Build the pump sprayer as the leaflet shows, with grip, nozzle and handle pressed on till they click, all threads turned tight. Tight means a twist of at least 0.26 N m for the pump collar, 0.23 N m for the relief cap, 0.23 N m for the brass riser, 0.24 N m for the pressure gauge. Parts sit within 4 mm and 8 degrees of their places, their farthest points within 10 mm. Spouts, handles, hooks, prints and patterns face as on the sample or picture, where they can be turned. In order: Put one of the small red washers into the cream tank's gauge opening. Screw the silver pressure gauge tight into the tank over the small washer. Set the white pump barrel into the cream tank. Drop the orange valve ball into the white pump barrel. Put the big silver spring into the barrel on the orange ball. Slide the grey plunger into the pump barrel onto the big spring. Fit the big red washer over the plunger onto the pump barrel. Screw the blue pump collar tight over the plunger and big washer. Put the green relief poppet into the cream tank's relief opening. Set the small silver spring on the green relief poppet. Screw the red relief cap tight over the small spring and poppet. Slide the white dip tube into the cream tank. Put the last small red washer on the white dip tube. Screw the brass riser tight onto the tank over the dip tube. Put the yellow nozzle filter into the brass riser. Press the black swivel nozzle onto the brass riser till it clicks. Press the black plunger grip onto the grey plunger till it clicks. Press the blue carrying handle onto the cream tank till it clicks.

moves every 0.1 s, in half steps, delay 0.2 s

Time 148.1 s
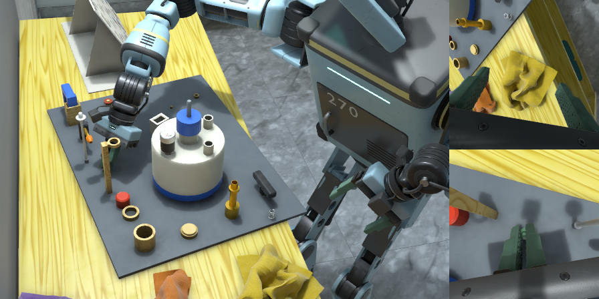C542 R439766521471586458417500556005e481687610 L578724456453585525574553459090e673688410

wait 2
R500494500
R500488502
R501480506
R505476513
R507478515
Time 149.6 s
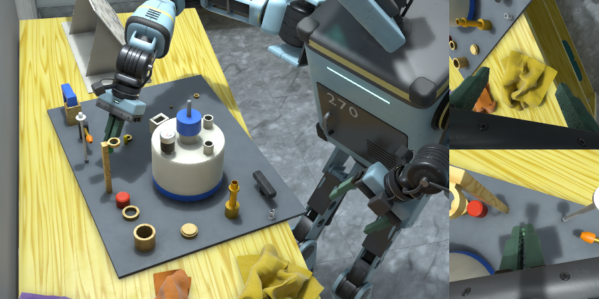C542 R443746525473586457415500552005e486684620 L578724456453585525574553459090e673688410

R567424509500466498500
R577428510500462500500
R583436512500460500500
R585442513500458498500
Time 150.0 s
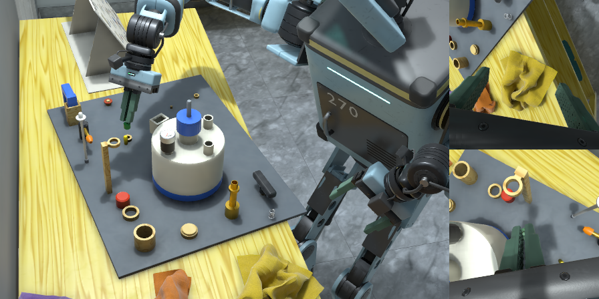C542 R456727527483586452406500533005e490683627 L578724456453585525574553459090e673688410

R589446513500456498500
R593450515500454498500
R597460516500452498500
R601478518500450498500
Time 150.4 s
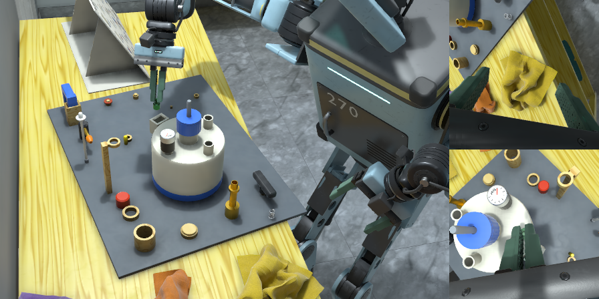C542 R475714530498586450400499502005e493684632 L578724456453585525574553459090e673688410

R599500518498452500500
R579536514498462498500
R551566509500474498500
R528566505500486498500
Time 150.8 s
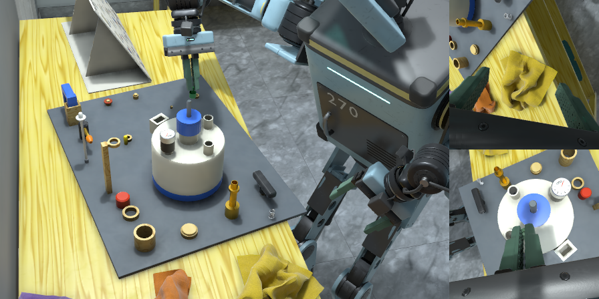C542 R496709534516586452406499467005e496684635 L578724456453585525574553459090e673688410

R510548501500496500500
R502526500
hold
hold
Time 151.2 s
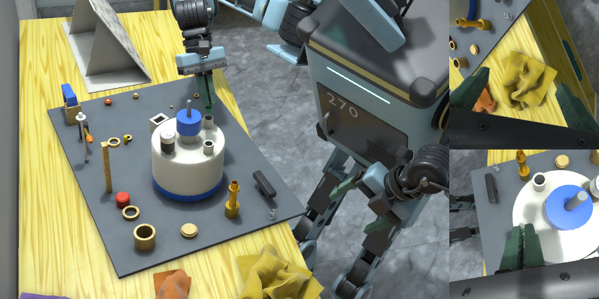C542 R504722536522586455411499455005e498687637 L578724456453585525574553459090e673688410

hold
R500500500
hold
R500498502504500500500
R498496504508500503500
R495502506512500505500
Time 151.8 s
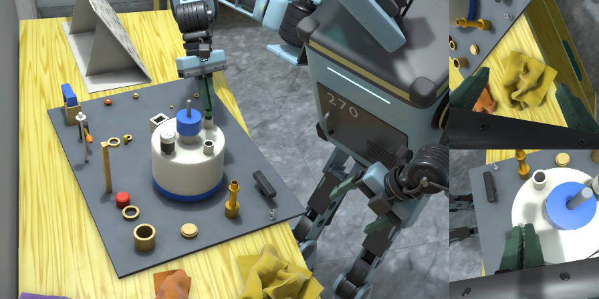C542 R504723536522586455411499455005e498687637 L578724456453585525574553459090e673688410

R495510508513500507500
R495514506511500507500
R498516504508500505500
hold
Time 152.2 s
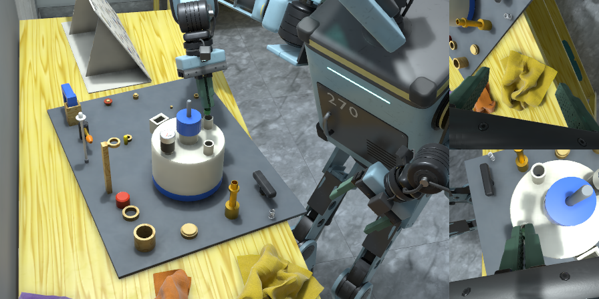C542 R503724537519590462411500455005e496686635 L578724456453585525574553459090e673688410

hold
hold
R500504502
R500508502
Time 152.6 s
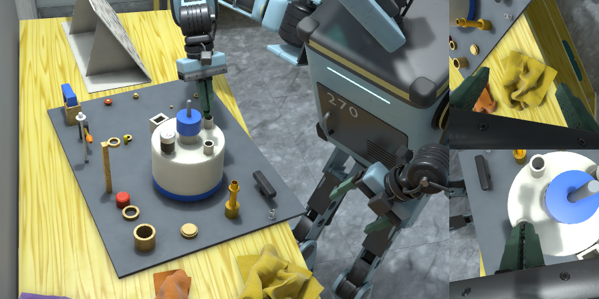C542 R503726537517592465411499455005e495686634 L578724456453585525574553459090e673688410

R500510504
R500500500
R500500502
hold
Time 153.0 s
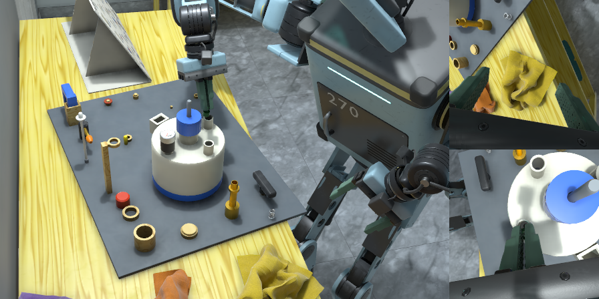C542 R503726538517592464411499455005e495686634 L578724456453585525574553459090e673688410

R500500500
hold
hold
R500496502
R500492502
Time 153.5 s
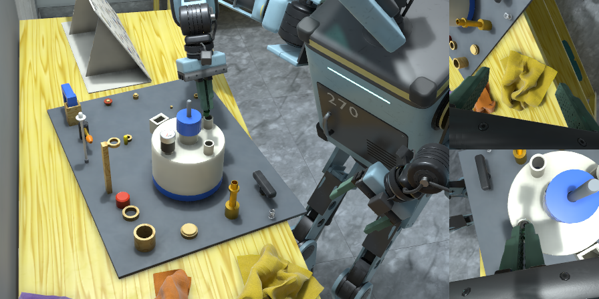C542 R503726538517592465411499455005e495686634 L578724456453585525574553459090e673688410

R500492500
hold
hold
hold
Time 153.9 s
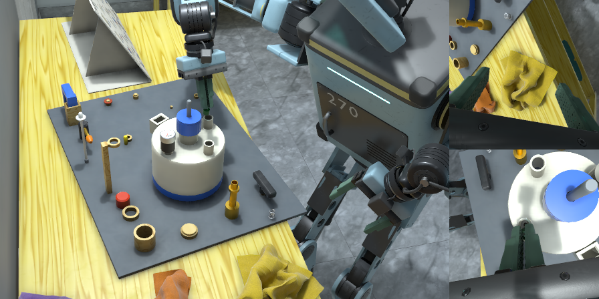C542 R503724538517592465411499455005e495686634 L578724456453585525574553459090e673688410

R502502502
R502504504502498500500
R502508504504498500500
R500510500
R500510500
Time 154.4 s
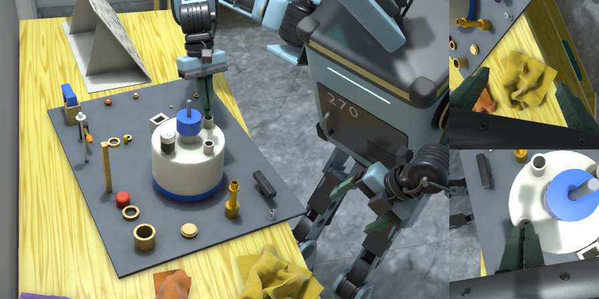C542 R503725538517592466411499455005e495686634 L578724456453585525574553459090e673688410

R500512500
R500500500
hold
hold
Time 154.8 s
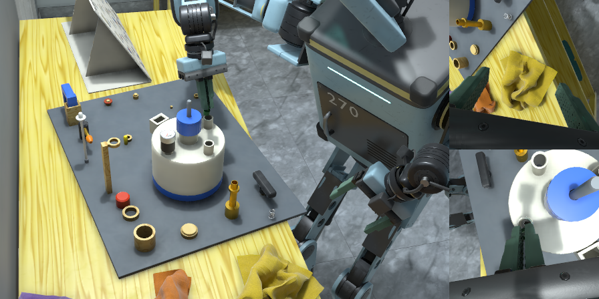C542 R503726538517592466411500455005e495686634 L578724456453585525574553459090e673688410

hold
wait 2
R500496500
R500492500
R500492500
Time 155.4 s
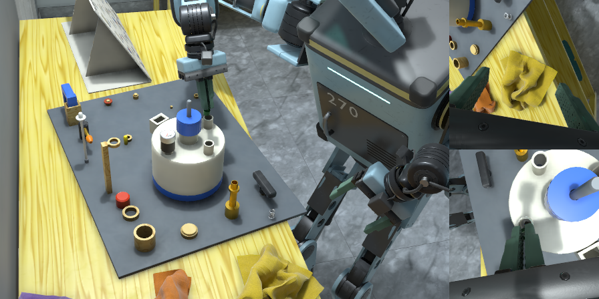C542 R503726538517593466411500455005e495686634 L578724456453585525574553459090e673688410

hold
hold
hold
R500502500496500498500
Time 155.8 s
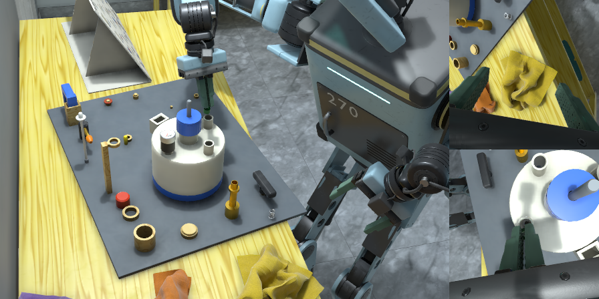C542 R503724538517593466411500455005e495685634 L578724456453585525574553459090e673688410

R500502502492502495500
R499502506490502495500
R499504506490500497500
R500508502
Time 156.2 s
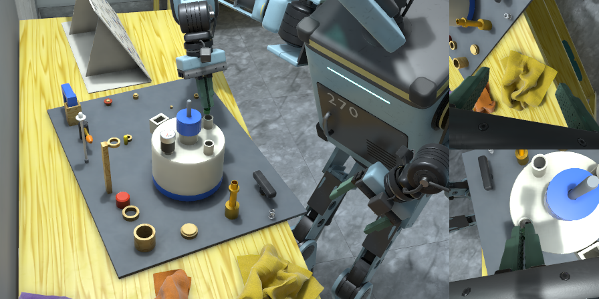C542 R503724539519591463411500455005e496686635 L578724456453585525574553459090e673688410

R500510500
R500510500
R500500500
hold
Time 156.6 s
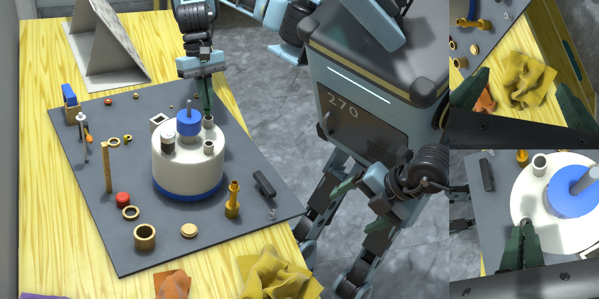C542 R503726539520589460411499455005e499687638 L578724456453585525574553459090e673688410

hold
hold
hold
hold
R500494496498500498500
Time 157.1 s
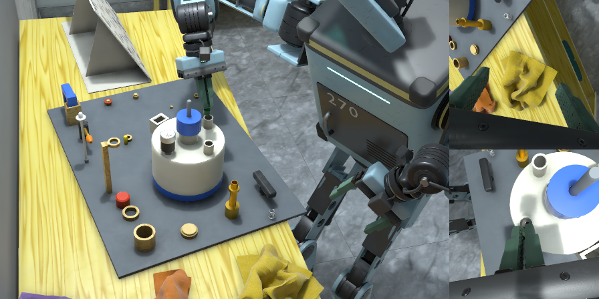C542 R503725539520590460411499455005e498687638 L578724456453585525574553459090e673688410

R501490490494500497500
R503492486492500497500
R504496484492500495500
R503498490
R500500496498500500500
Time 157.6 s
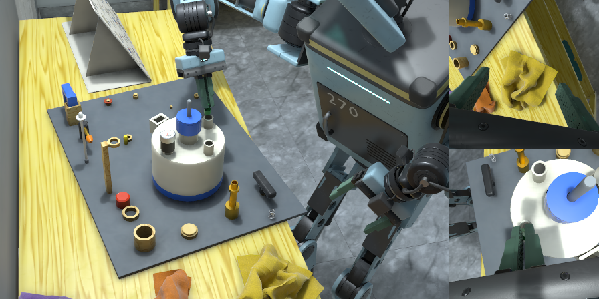C542 R503724538521588457411499455005e498687638 L578724456453585525574553459090e673688410

hold
R500500500
hold
R500504500
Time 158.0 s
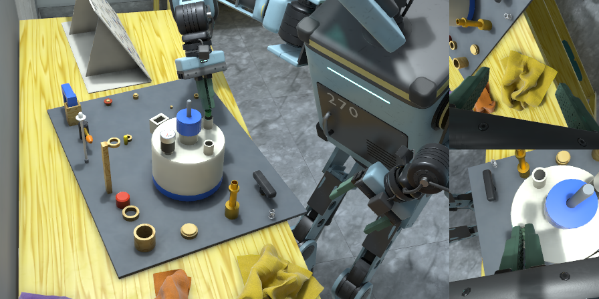C542 R503724536522587455411500455005e498687637 L578724456453585525574553459090e673688410

R502508500
R502510500
R500510500
R500510500
R500510500
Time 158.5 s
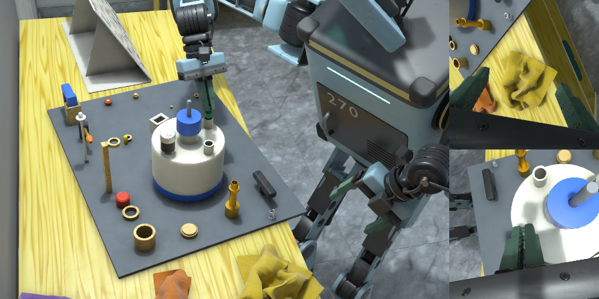C542 R504725536522587455411500455005e498687638 L578724456453585525574553459090e673688410

R500510500
R500510500
R500510500
R500508500
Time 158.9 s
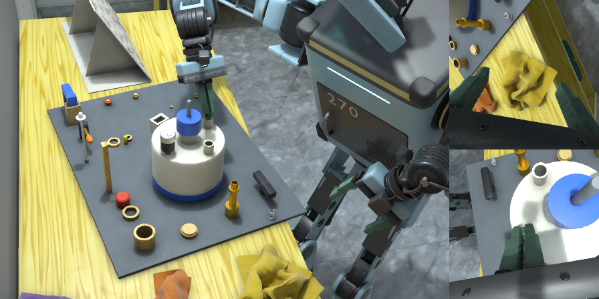C542 R504728536522587455411500455005e498688638 L578724456453585525574553459090e673688410

R502508500
R502510500
hold
hold
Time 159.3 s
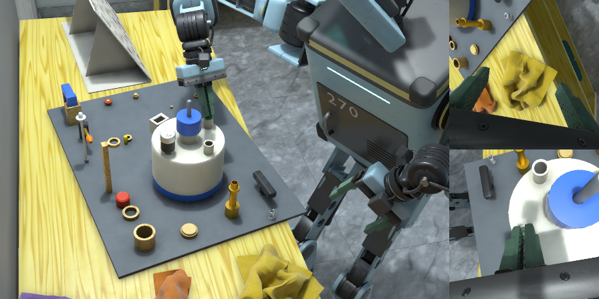C542 R504729536522587455411500455005e498688638 L578724456453585525574553459090e673688410

hold
R498500500500500500510
R498500500500500500507
hold
hold
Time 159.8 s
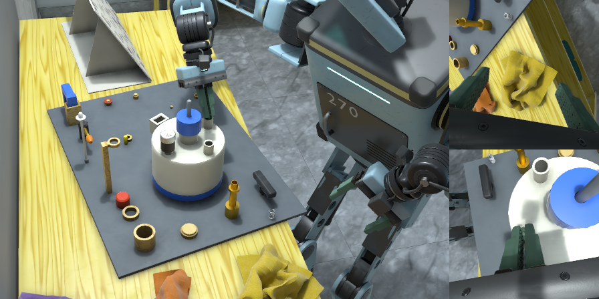C542 R504730536522587455411500455009e499688638 L578724456453585525574553459090e673688410

R500492500
R500472500
R509456489
R525448472
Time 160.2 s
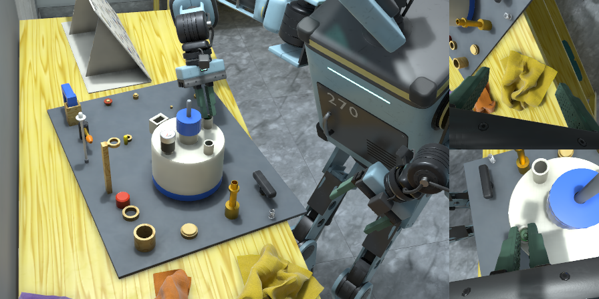C542 R504730536522587455411500455012e498688638 L578724456453585525574553459090e673688410

R543468452502498500522
R557506437504498502500
R559536436511492507500e438470399
R556548443523482512500e435462369
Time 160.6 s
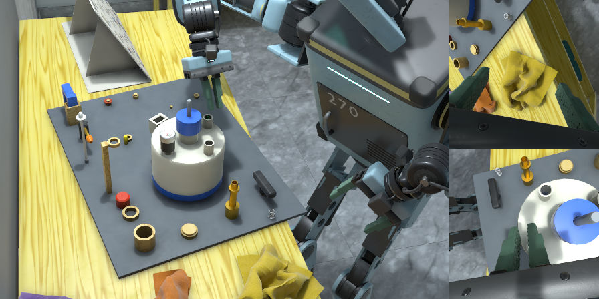C542 R509721530522587456411500455017e493685631 L578724456453585525574553459090e673688410

R549552449530476519500
R547554451532476521500
R547556451530474523500
R547558451528474525500
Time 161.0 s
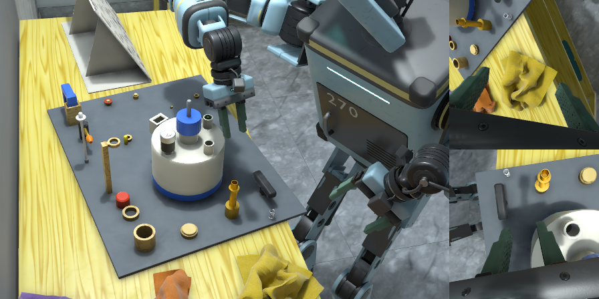C542 R521730517518594472417499445034e479677604 L578724456454585525574553459090e673688410

R547560449524478523500e515494331
R550562445516484518500e532504346
R550566443509490511500e535522373
R550572443e534538399
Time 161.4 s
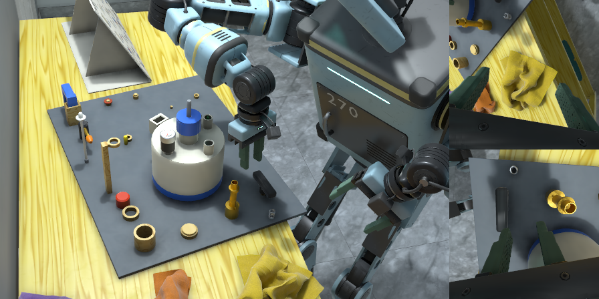C542 R532743506504600495428499430034e478674565 L578724456454585524574553459090e673688410

R543568454500498500500
R527554473
R511536487
R502514496
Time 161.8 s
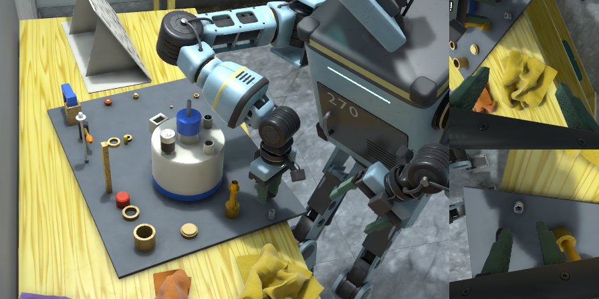C542 R543758494499600500432499427034e486681541 L578724456453585524574553459090e673688410

R500502500
hold
R500500500
R504506500
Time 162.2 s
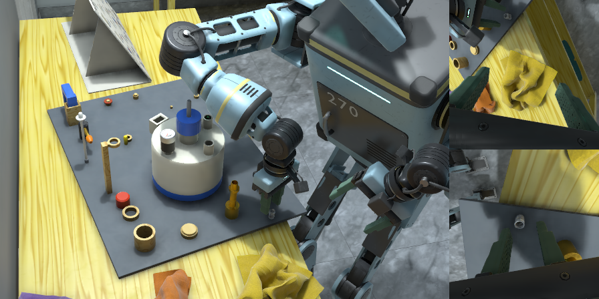C542 R544763493499600500432499427034e487685539 L578724456453585525574553459090e673688410

R510518503
R510526503
R504526500
R502518500
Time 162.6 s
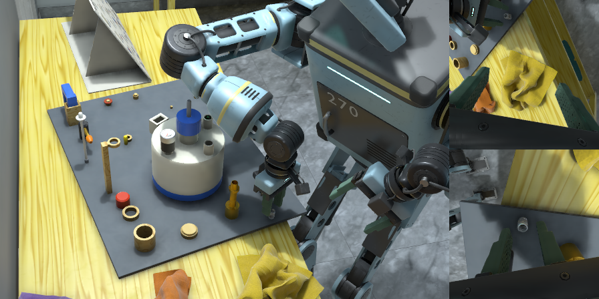C542 R546765493499600500432499427034e487686538 L578724456453585525574553459090e673688410

hold
hold
R500500500500500500478
hold
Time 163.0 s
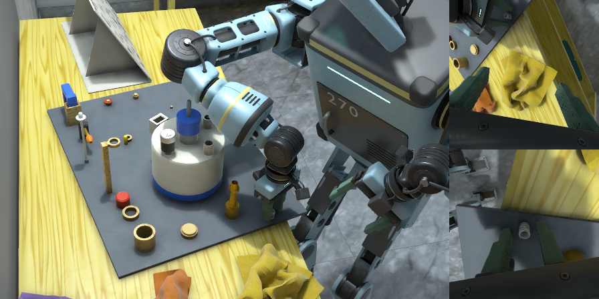C542 R546769493499600499432499427034e488689537 L578724456453585525574553459090e673688410

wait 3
R500500500500500500495
hold
hold
R500494500
R498484502
R493458505500504500500
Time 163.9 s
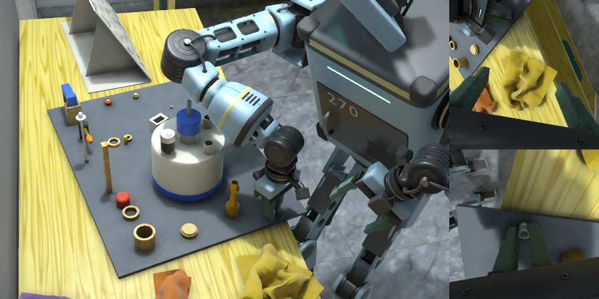C542 R546769493499600499432499427015e488689537 L578724456453585525574553459090e673688410

R487434513500508500500
R473422527502514498500e479446546
R462420540502518498500
R451422551500522500500
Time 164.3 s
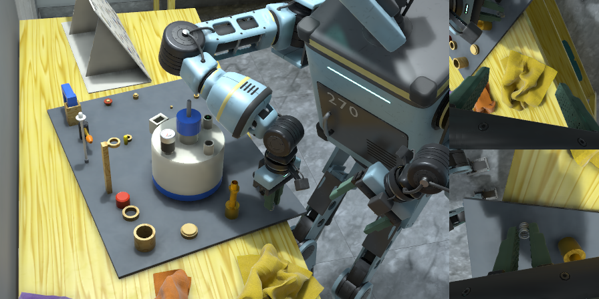C542 R544760494499600499430499429015e486683541 L578724456453585525574553459090e673688410

R446428557500526500500
R444434561502528500500
R442440560502530500500
R437444562502530500500e493476612 Le498500500
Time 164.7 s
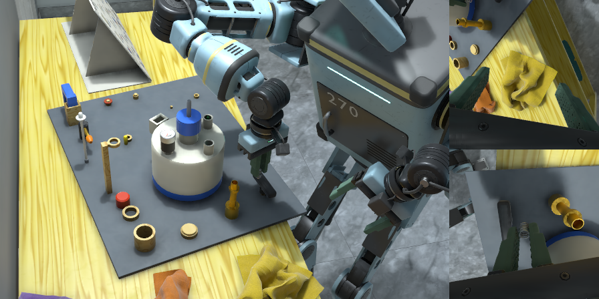C542 R534743505500600499419499442015e480673559 L578724456453585525574553459090e673688410

R437446564502530500500e501480613
R437448566500530500500
R437454566500532500500
R435466568502532500500
